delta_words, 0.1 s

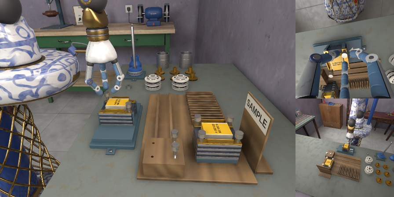R -137 247 542, 0 100 0, 70 0 72, 30, tips 0 -23 147, 20 12 147, -20 12 146. Base. Camera 355, -2 47 88, 100 3 0

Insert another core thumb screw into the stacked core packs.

R up 3 cw 26 open 1t500501500i500500500m500499500 B500500500
